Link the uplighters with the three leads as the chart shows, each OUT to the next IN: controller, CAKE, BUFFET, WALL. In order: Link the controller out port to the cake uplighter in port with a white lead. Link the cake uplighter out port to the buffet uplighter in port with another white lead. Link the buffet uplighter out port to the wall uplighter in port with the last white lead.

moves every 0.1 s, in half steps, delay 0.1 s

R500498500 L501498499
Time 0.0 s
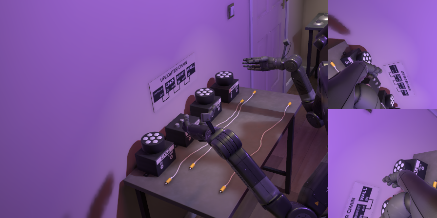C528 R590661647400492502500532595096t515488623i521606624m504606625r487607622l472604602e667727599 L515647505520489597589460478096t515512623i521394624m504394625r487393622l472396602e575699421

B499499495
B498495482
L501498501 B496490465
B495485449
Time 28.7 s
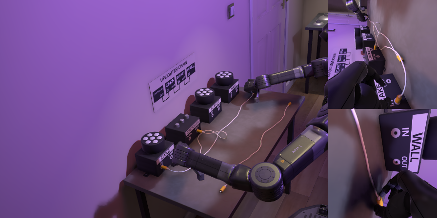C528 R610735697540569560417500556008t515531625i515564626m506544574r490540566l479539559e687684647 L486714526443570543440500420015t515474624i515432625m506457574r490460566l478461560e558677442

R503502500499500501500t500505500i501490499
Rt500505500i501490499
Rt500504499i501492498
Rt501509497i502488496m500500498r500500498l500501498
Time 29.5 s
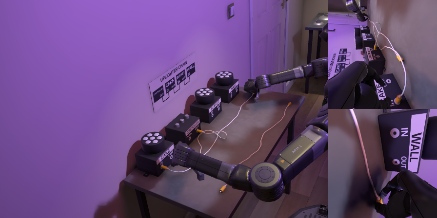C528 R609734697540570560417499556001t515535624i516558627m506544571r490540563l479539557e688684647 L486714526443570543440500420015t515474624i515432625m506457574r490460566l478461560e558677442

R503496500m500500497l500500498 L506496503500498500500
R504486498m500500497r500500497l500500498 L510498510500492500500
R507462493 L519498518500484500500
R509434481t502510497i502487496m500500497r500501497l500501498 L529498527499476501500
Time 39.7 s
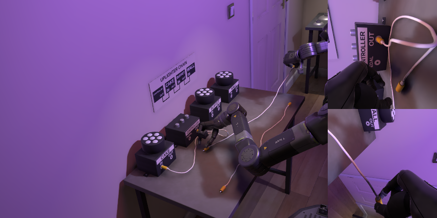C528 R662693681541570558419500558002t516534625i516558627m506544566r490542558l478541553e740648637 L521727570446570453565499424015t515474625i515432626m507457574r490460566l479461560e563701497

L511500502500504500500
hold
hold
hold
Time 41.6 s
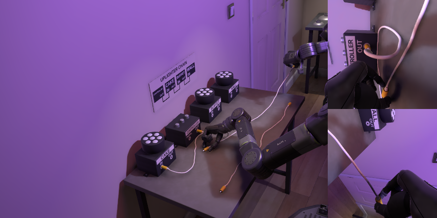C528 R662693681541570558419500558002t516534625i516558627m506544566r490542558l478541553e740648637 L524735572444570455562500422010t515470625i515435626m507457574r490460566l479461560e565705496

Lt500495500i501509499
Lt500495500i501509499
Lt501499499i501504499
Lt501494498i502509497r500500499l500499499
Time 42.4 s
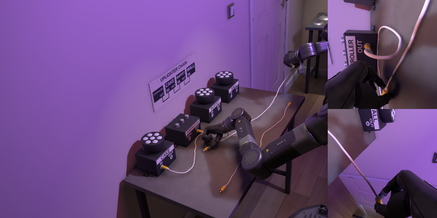C528 R662693681541570558419500558002t516534625i516558627m506544566r490542558l478541553e739648637 L524735572444570455562500422002t515465624i516441626m507456572r490460564l479461558e565705496

Lt501488496m500500497
Rt499509498 Li503515495m500500497r500500497l500500498
R491500492501496499500t499510497i502489496 L500494497t502484495i503519493m500500497r500500497l500500498
R478502485501490499500m500501499r500500499 L501482496m500500497l500500498
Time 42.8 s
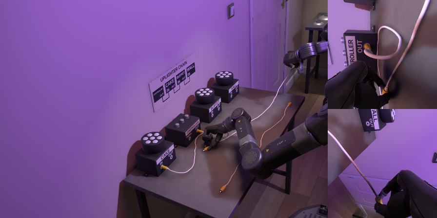C528 R662693681541570558419500558002t515534625i516558627m506544566r490542558l478541553e739648637 L524735572444570455562500422001t515465624i516441626m507456568r490460560l479460555e565705496

R461508474500482500500t501511497i502489497l500500499 L496454493i503518494m500500497r500499498l500499498
R445510465500476500500m500501498 L488426489500502500500t501489496i502512496m500500497r500499498e476470497
R431514454500468500500r500501499 L481422479500512500500t501492498i501508498l500499499e468466473
R416518446500462500500 L475438468500526500500m500499498r499499499l500499499e467468442
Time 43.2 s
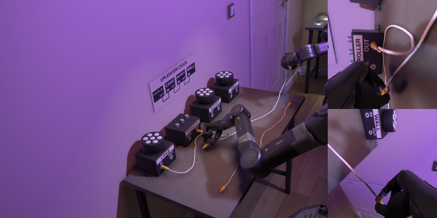C528 R655694678536570562413500550002t514535625i516558627m506545565r490542558l478541552e737650639 L523728571444570455562500422001t515465624i516442626m507456565r490459558l479460552e563703496

R407520441500458500500 L472464460500538500500r499498499
R403520440500458500500 L470480459500542500500i501509497
R405520441499458501500 L473494461500542500500t501489497i502511496
R406522442499458501500e447536522 L475496463501542499500t501488496i502513495
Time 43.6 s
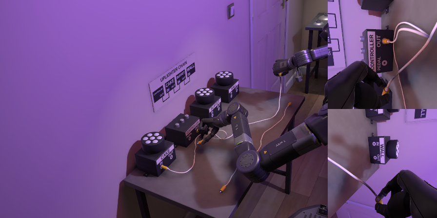C528 R638698668519570569404500526002t514535625i516558627m506545564r490543557l478541552e729658644 L518719566436570468545500411002t515466624i516442626m507455563r490458556l478459551e558697482

R406522442499456501500 L475496463501542499500t502485495i503514495
R406520442500456500500 L475496460501544499500t502484494i503516494
R405520444500456500500t503511497r500500499 L472496460500544500500t502482494i503517493
R406520442500458500500t503512497i502488496 L473496461500542500500i502518493
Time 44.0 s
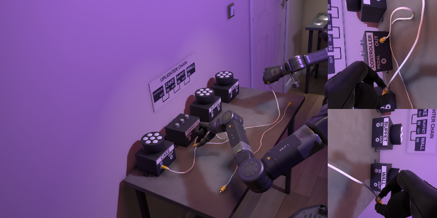C528 R619702658499570571400500499002t514535625i516558627m506545564r490543557l478541552e718665648 L512719560430570486519499402002t515465624i517442626m507455563r490457556l478459551e556693465

R405522444500458503500t503511497m500500499l500500499 L473496461501542499500
R405522444500456503500 L473496461501542499500
R406522445499456501500t502512496i501488496 L473496461501544499500
R406520445500456500500t502514495i501486495 L472498463500544500500
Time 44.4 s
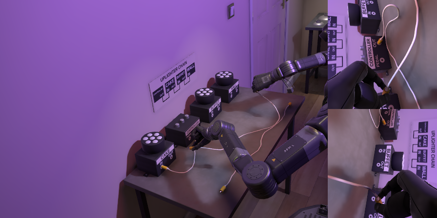C528 R600707648480570568404500472002t515534625i517558627m506545563r490543556l478541551e705672650 L507719554429570506491499400002t515465624i516442626m507455563r490457556l478459551e556684452

R408520447500458500500t502516495i502485495e428516501 L470496461500542500500
R408520447499458501500t502518494i503483494 L470496461500542500500e502470477
R408520447499458501500t502519493i503481493 L469496463501542499500
R406520448499456501500t502520493i503480492 L468496467501542499500
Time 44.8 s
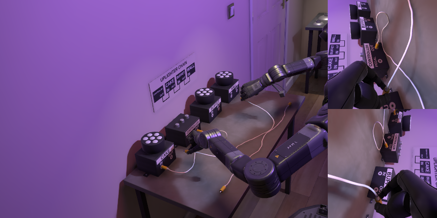C528 R581711638462570560416500446001t515535625i516558627m506545563r490543556l478541551e692676650 L502718547433570525464499407002t515465624i516442626m507455563r490457556l478459551e556675444

R406520448499456501500t503520493 L461500480501538499500t502483494i503517493
R408520452499458501500t503519493 L458506499500530500500t502489496i502512496r500499499
R413522468500466500500 L461512513501518501500t501492498i501508498
R425522493500478500500 L468510517
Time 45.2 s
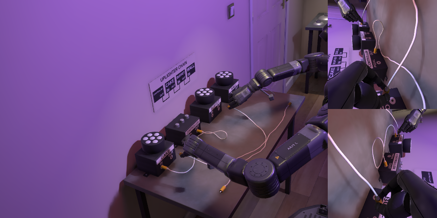C528 R562716628447571547434500425001t515535625i516557626m506545563r490543556l478541551e676676649 L494719544442571540443500418002t515465624i516442626m507455563r490457556l478459551e556678447

R444518510 L483506512i501509497r500500501
R464512515500496503500
R482506513t502519494i503481493
Rt502513496i502486496r500501499
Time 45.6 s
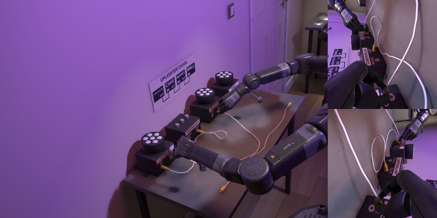C528 R550720627443571541442500419001t515535625i516557626m506545563r490543556l478541551e665675646 L490721546443570543440500420002t515466625i516442626m507455563r490457556l478459551e554680453

Rt502510497i502490497
hold
Rr500500501
Rt501511497
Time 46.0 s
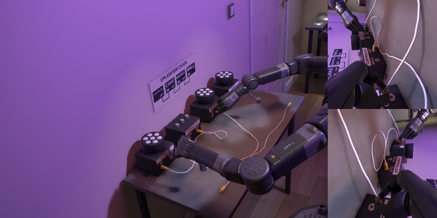C528 R548720629442570541442500419002t516534625i516558627m506545563r490544556l478541551e664676646 L490721546443570543441500420002t515466625i516442626m507455563r490457557l478459551e554680453

hold
R504498501 L503496503
L504496504
R504498501
hold
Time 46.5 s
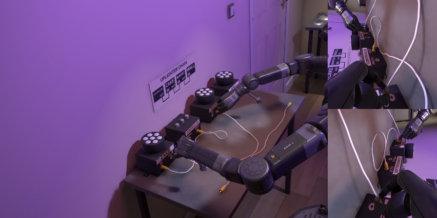C528 R549720629442570541442500419002t516535625i516558627m506545563r490543557l478541551e665676646 L490721547443570543441500420002t515466625i516442626m507455563r490457557l478459551e554680453

hold
hold
R500506500499498499500 L501508501499500499500
R499516501 L497520503
R496526504499496499500 L493530507497500497500
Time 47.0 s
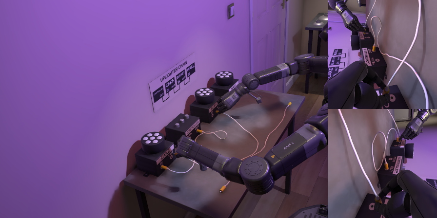C528 R549720629442570541442500419002t516535625i516558627m506545563r490543557l478541551e665676646 L490721547443570543441500420002t515466625i516442626m507455563r490457557l478459551e554680453

R492532506499496499500 L488530510
R489526509 L486520512499500499500
R486518509500498500500 L486508512
R488504510500498500500 L488498510
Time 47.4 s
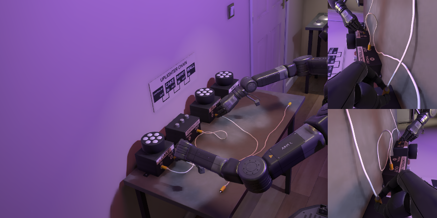C528 R547726630442571539444500417002t516535625i516558627m506545563r490543557l478541551e662678645 L488727548444572542441500420002t515466625i516442626m507455563r490457557l478459551e554683458

R490500510 L489496509
R493496510
R493496507 Lt501490497m500500501
Rt500512496i502487496 Lt501488496i502510496r500500499
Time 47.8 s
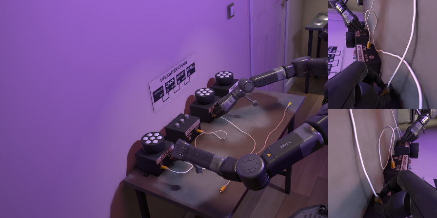C528 R545727631442572538445500417002t516535625i516558627m506545563r490543557l478541551e660678643 L486727550444572542440500420002t516466625i516442626m507455563r490457557l478459551e553683461

R497498506t500514495i502485495r500500499 Lt501486496i502512496m499500500
Rt500516494i502484494 Lt501485495i502514495m500500499
Rt500517494i503482493 Lt501484494i503516494
Rt500518493i503480492 L499496501t501483494i503518493
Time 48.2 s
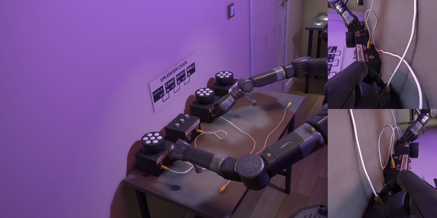C528 R544727632442572538445500416001t517535624i516558627m506545563r490543556l478541551e660678643 L486727550444572541441500420002t516465624i516441626m506455563r490457556l478459551e553683461

R497498506t501524491i504474489 Lt501478491i504523490
R497498506t501525490i503473488e494494500 L496496502t501477490i504524489
R496498510 L492496503i504525489
R493496513 L490498507
